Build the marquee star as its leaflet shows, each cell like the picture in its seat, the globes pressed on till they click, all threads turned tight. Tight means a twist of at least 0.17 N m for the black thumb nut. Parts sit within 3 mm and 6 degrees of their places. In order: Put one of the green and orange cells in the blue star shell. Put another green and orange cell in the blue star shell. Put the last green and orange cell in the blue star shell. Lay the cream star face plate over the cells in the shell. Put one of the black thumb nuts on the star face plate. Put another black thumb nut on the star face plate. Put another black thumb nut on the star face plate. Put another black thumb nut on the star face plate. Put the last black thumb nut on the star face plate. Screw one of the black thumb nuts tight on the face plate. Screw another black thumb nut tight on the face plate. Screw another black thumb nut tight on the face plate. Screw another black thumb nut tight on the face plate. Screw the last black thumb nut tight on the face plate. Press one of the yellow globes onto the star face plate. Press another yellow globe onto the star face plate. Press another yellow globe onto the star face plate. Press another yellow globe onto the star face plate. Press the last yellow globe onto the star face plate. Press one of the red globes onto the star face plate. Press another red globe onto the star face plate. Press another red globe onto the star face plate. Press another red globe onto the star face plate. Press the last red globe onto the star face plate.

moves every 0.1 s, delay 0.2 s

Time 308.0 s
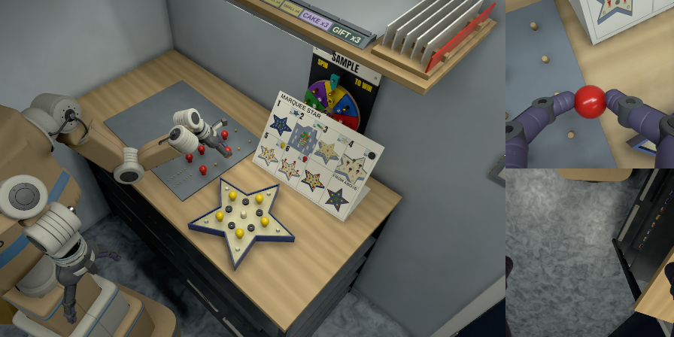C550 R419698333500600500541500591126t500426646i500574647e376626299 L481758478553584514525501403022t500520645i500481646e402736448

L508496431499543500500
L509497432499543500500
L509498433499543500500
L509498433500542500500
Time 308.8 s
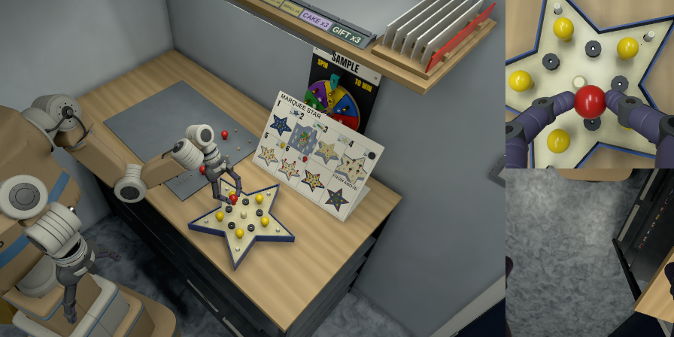C550 R419698333500600500541500591126t500426646i500574647e377626299 L488757424535584460425500434022t500520645i500481646e414731423

L506519448499523499500
L503521466500515500500
L501519483500508500500
L499511494
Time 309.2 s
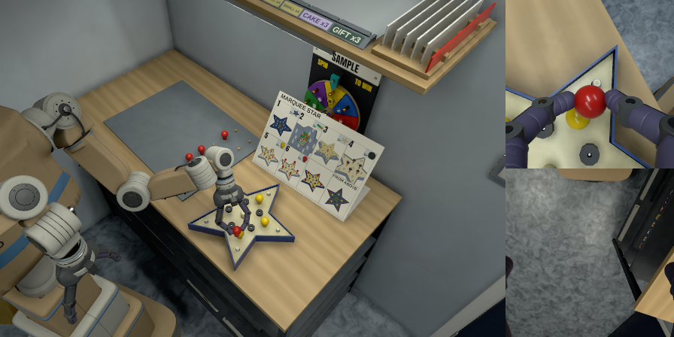C550 R419698332500600500541500591126t500426646i500574647e376626299 L491764400517584448405500468022t500520645i500481646e419724412

L499503499500500499500
hold
hold
L498500500
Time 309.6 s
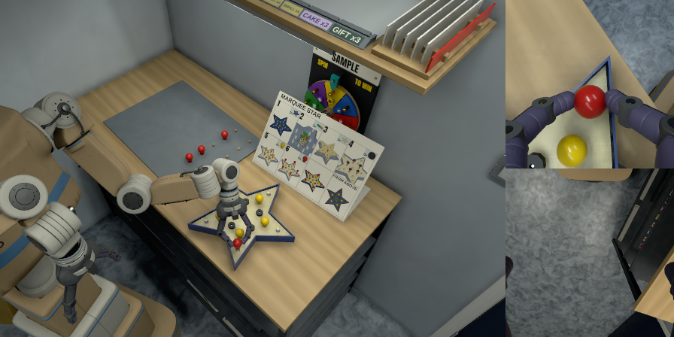C550 R419698333500600500541500591126t500426646i500574647e376626299 L491768398515584447404500473022t500520645i500481646e419723411

L497501500
L497502500
L498502500
L499503499
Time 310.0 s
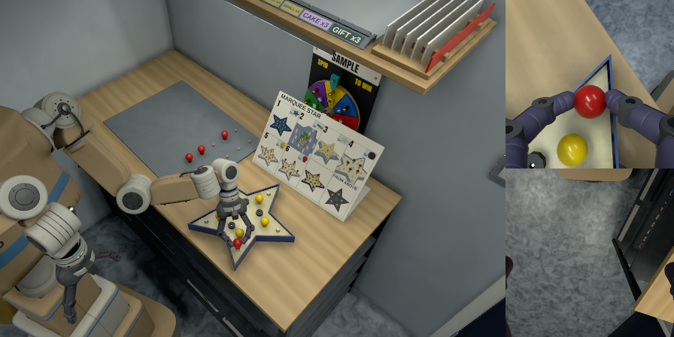C550 R419698332500600500541500591126t500426646i500574647e376626299 L491769398515584448404500472022t500520645i500481646e419723411

L499503499
L498502499
hold
hold
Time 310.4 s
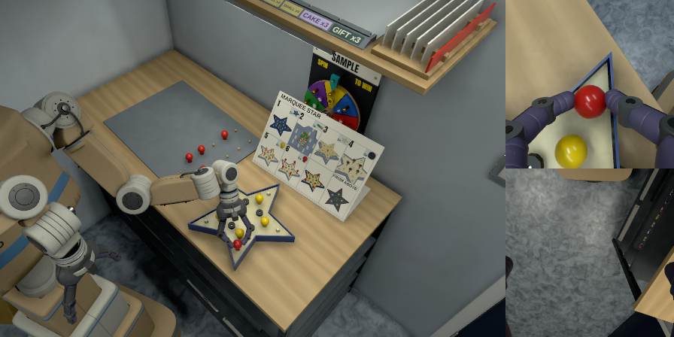C550 R419698333500600500541500591126t500426646i500574647e377626299 L491771398515584448404500472022t500520645i500481646e419723410

hold
L499501500t500477489i500533483
L499505500t500464478i500549465
L498508499t500459472i500554455
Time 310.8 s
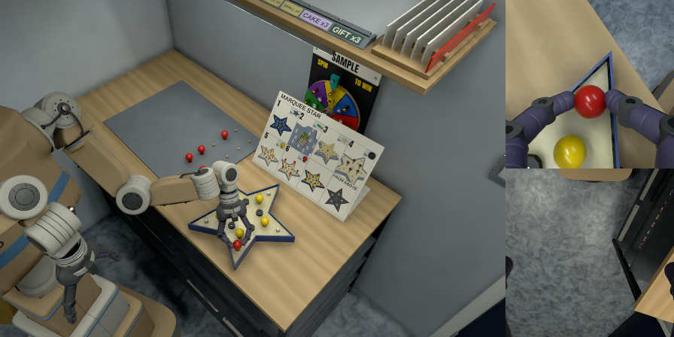C550 R419698333500600500541500591126t500426646i500574647e377626299 L491771398515584448404500472022t500520645i500481646e419723410

L498509499i500554455
L498511500
L499514501t500461475i500555455
L499515501
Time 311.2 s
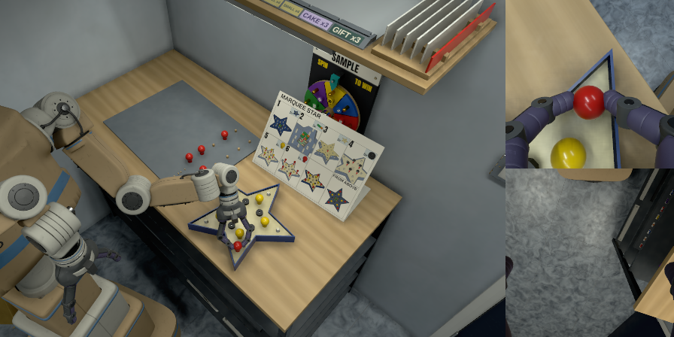C550 R418698332500600500541500591126t500426646i500574647e377626299 L491773397516583447404501472020t500517643i500481645e419722409

L499515501
hold
hold
hold
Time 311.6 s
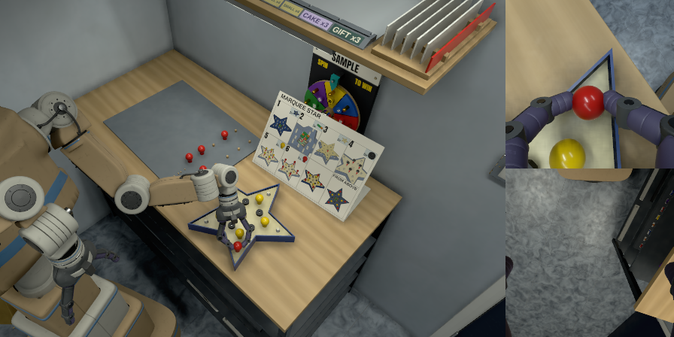C550 R418698332500600500541500591126t500426646i500574647e377626299 L491774397516583447404501473020t500517643i500481645e419722409

L499509502
L499503501
L499498501
L498495501
L498494501
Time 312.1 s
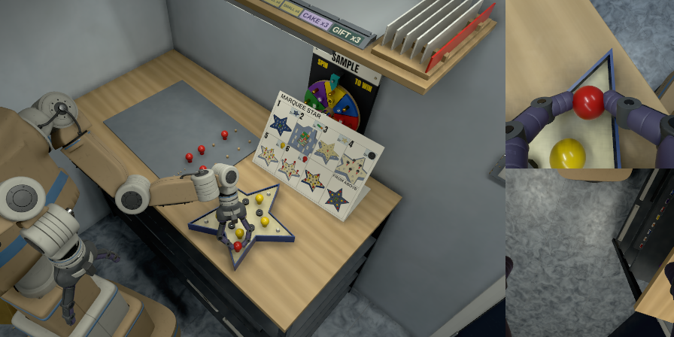C550 R419699332500600500541500591126t500426646i500574647e377626299 L491774397515584448404500472020t500518644i500481645e419723410

hold
hold
hold
hold
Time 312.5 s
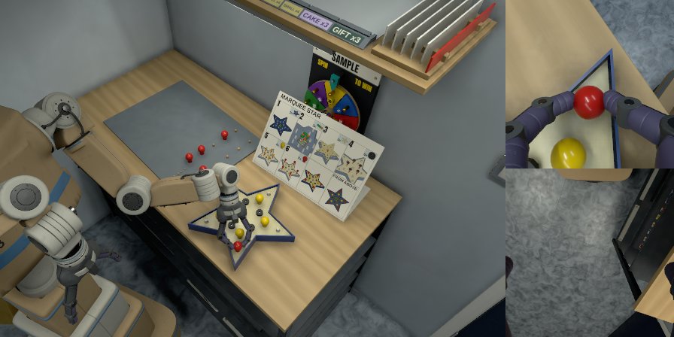C550 R419698333500600500541500591126t500426646i500574647e376626299 L491773397515584448404500472020t500518644i500482646e418723410

L498499500t500472486i500542475
L498501500t500493498i500512497
Lt500501500i500499500
Lt500503500i500497500
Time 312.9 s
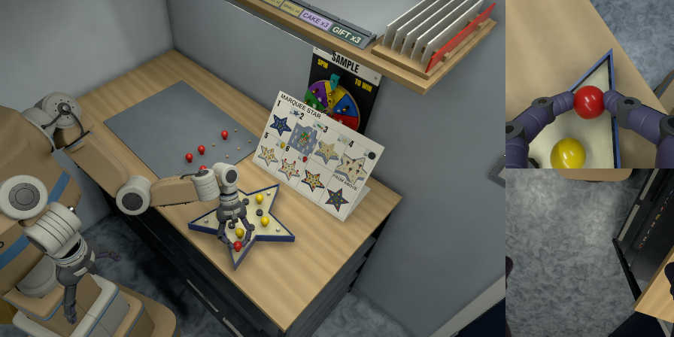C550 R419698333500600500541500591126t500426646i500574647e376626299 L491773397515584448404500472021t500519644i500481646e418723410

L499500500
hold
hold
L498497500t500503500i500496500
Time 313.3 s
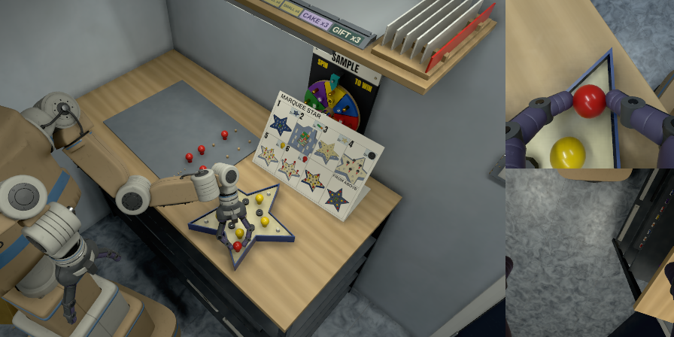C550 R419698333500600500541500591126t500426646i500574647e377626299 L491774398515584448404500472027t500522645i500478646e419723410

L498490501t500505500
L498484504500498500500t500506501i500496500
L499481517500493500500t500503501
L498481533500487500500t500501501
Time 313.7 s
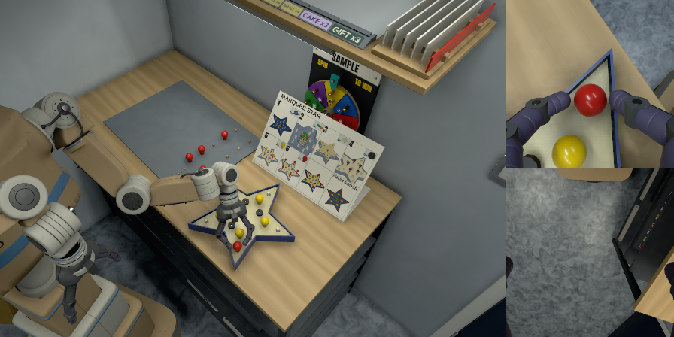C550 R419698333500600500541500591126t500426646i500574647e377626299 L491771399516584448404500471035t500526645i500475646e418723410

L497484549500480500500
L495488558500474500500i500499501
L493492564500468500500
L490495563500465500500
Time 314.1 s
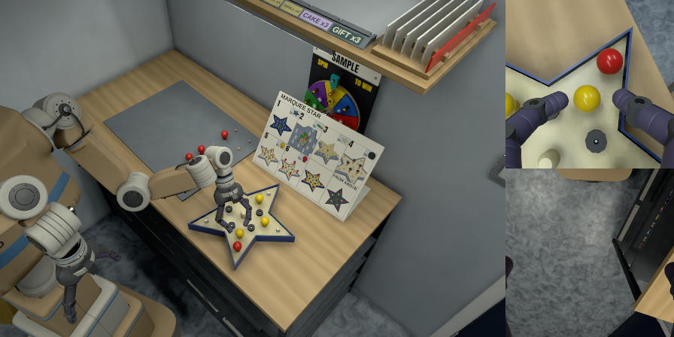C550 R419698333500600500541500591126t500426646i500574647e376626299 L491765417529584454415500447037t500527646i500474646e416728417

L486497562500462500500
L483498561500460500500
L480499561500458500500
L478499559500458501500
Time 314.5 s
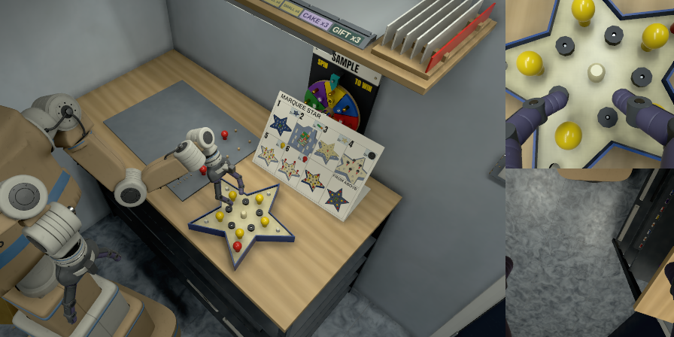C550 R419698333500600500541500591126t500426646i500574647e376626299 L486764447550583478460500408038t500527646i500473647e409734424

L475499559501458501500
L473499557501459500500
L469499556501459500500
L467499553500461500500e470503551
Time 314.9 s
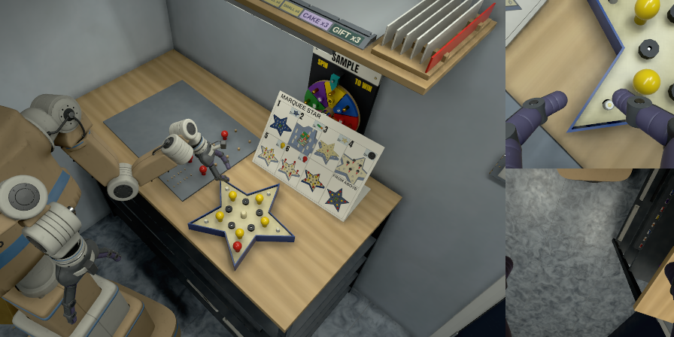C550 R419698333500600500541500591126t500426646i500574647e377626299 L478764469554584506512500401038t500527646i500473647e399738435

L464501552500464500500e468499549
L462503550500467500500e470497539
L463507545500472500500e477498522
L466510540500477500500
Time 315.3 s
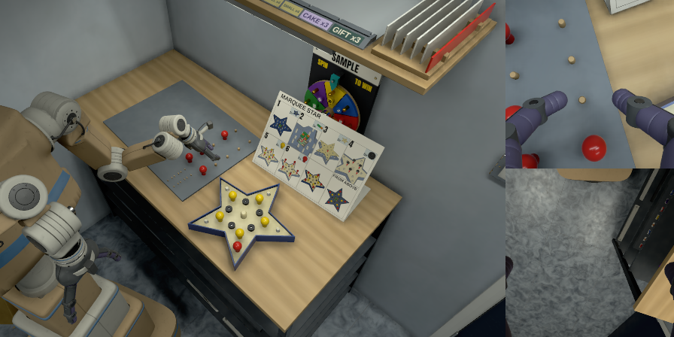C550 R419698333500600500541500591126t500426646i500574647e377626299 L464765492544584532559500419038t500527646i500473647e386739454

L475513527500485500500
L485512515501491500500
L492508506
hold
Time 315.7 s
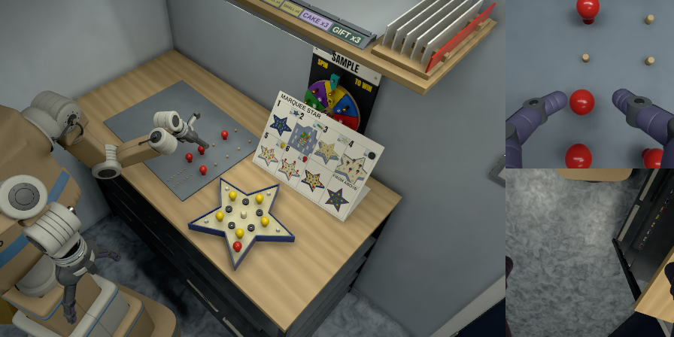C550 R419698332500600500541500591126t500426646i500574647e377626299 L454770504536584541577499436038t500527646i500473647e384740451

hold
hold
hold
hold
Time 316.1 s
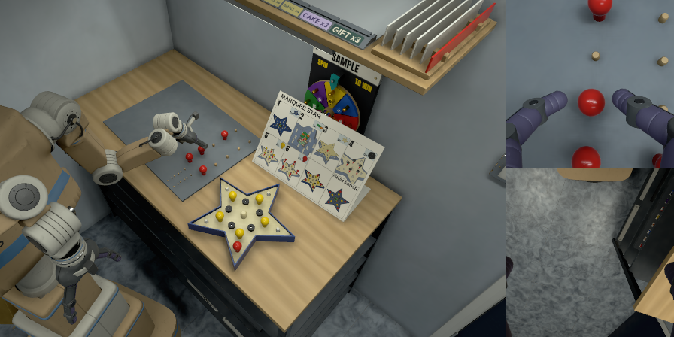C550 R419698333500600500541500591126t500426646i500574647e377626299 L453771505535584542577500436038t500527646i500473647e384740449

L499499498
hold
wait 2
L499505500
L499512500
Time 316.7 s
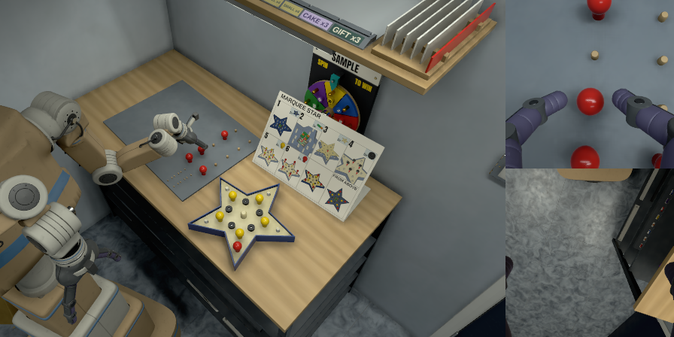C550 R419698333500600500541500591126t500426646i500574647e377626299 L453771505535584542577500436038t500527646i500473647e384741448

L499516499
L499514499500500500500t500496500i500506499
L498509499
L498503500t500496501i500506500
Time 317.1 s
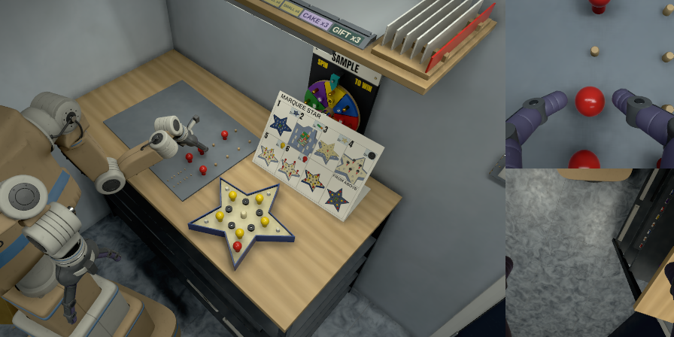C550 R419698332500600500541500591126t500426646i500574647e377626299 L453777505535584542577500436037t500527646i500474647e389741436

Lt500496500i500505500
Lt500496500i500504500
Lt500495500i500505500
Lt500497499i500505498
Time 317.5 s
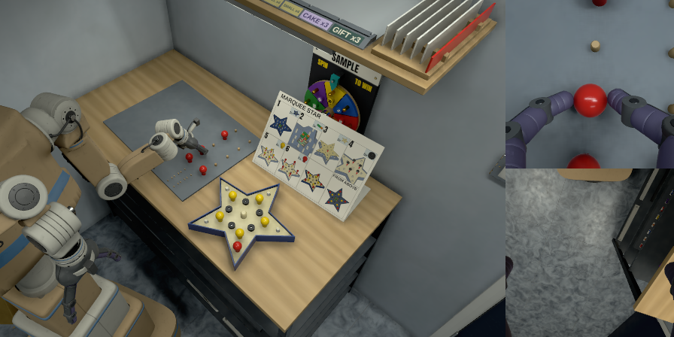C550 R419698333500600500541500591126t500426646i500574647e377626299 L453778505535584542577500436027t500522646i500479647e390741435

L499497499t500493497i500512495
L499489500500501500500t500488495i500519492
L502479499t500487495i500519493
L513468493500504500500t500487495
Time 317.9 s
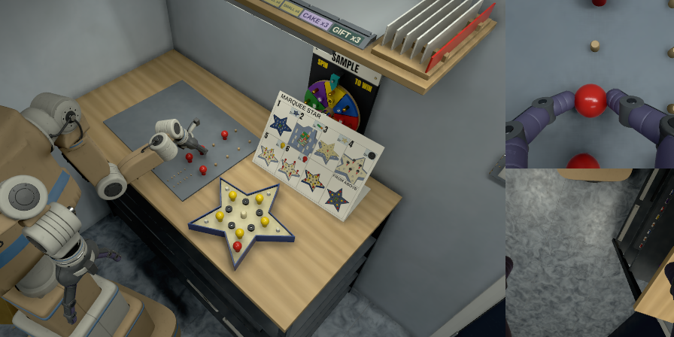C550 R419698332500600500541500591126t500426646i500574647e377626299 L453777505535584542577500436023t500521646i500482646e389741436

L526464485500508500500e494487570
L539468475500511500500e507483557
L547475467499513500500
L551482462499515500500
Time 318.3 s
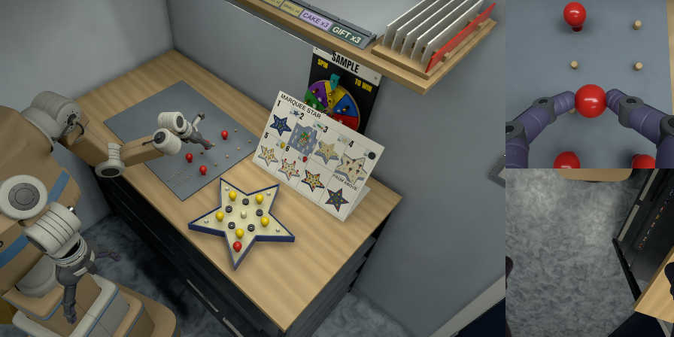C550 R419698333500600500541500591126t500426646i500574647e377626299 L466764498539584538569501428023t500521645i500482646e387737460

L551488459499517500500
L550492455499519499500
L548495453499519499500
L546496450500520499500
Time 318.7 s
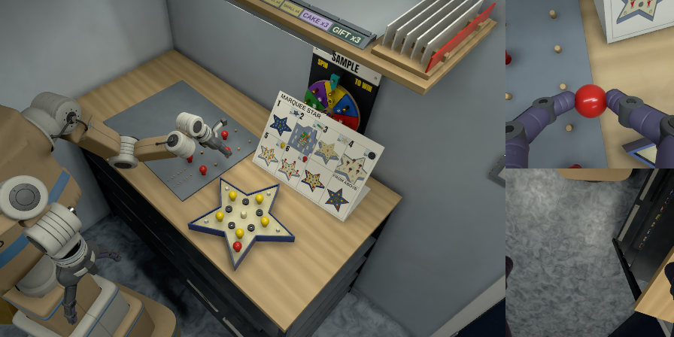C550 R419698332500600500541500591126t500426646i500574647e377626299 L487761480547584527550500413023t500521645i500482646e402735455

L543497449500520499500
L541497445500520499500
L538497444500520499500
L534497442499519499500
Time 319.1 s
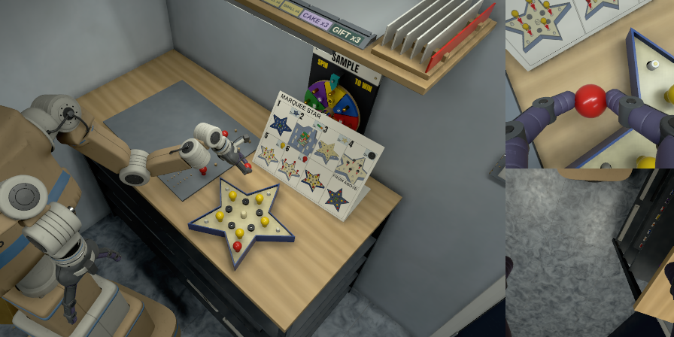C550 R419698332500600500541500591126t500426646i500574647e376626299 L504761460552584514525501403023t500520645i500482646e414732438

L532498439499518499500
L529500437500517499500
L526502438500516499500
L521506442499513499500
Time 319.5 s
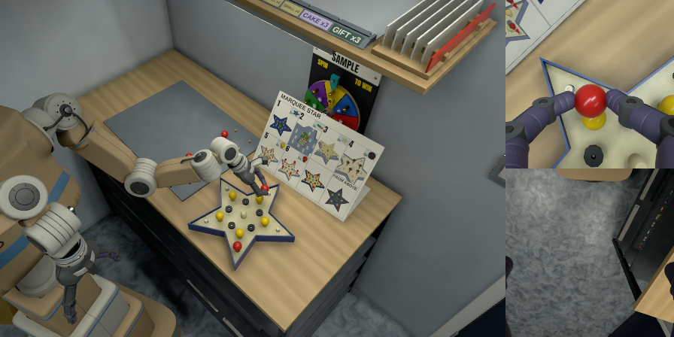C550 R419698333500600500541500591126t500426646i500574647e376626299 L516761438553584502503501400022t500520645i500482646e421726425

L516510448499510499500
L509513463500507499500
L504513478500504499500
L500508491499502499500
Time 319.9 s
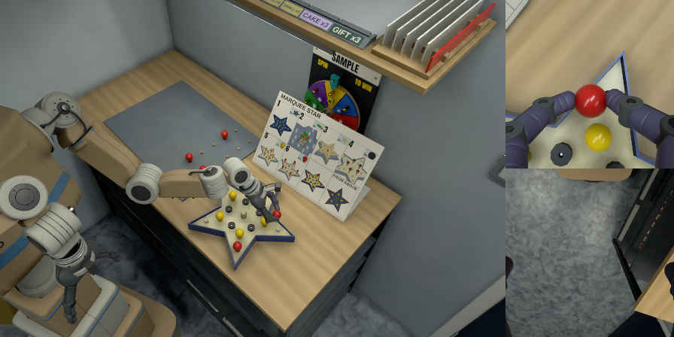C550 R419698332500600500541500591126t500426646i500574647e376626299 L523766417553584494489501401022t500520645i500482646e425720416

hold
hold
hold
hold
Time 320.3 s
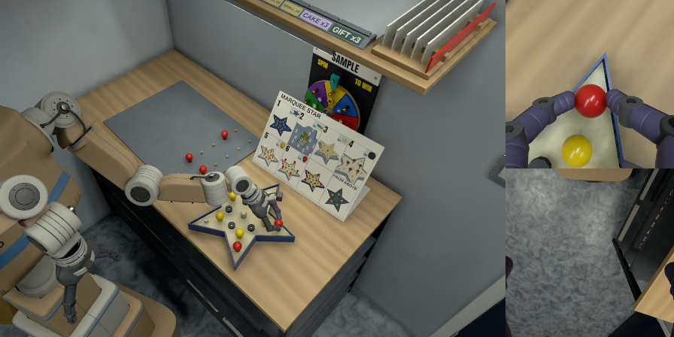C550 R419698333500600500541500591126t500426646i500574647e376626299 L524768415554584493487500401022t500520645i500482646e425720415

hold
L498498501
hold
hold
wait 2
